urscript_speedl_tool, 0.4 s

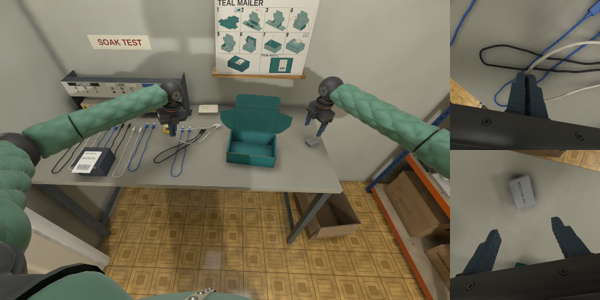R 410 622 689, 0 100 0, 38 0 -92, 72. L -242 629 664, -14 98 -12, 86 18 47, 4. Base. Head 10 48. Camera 736, 0 75 67, 100 0 0

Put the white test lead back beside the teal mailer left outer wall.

speedl(in_tool([0.001, -0.001, 0.001, 0.00, 0.00, 0.00]), a=5) # right
rq_move(88) # right
speedl(in_tool([-0.163, 0.077, -0.049, 0.05, -0.17, -0.69]), a=5) # left
rq_move(255) # left
set_base([0.000, 0.000, 0.000])
set_head([0.00, 0.00])
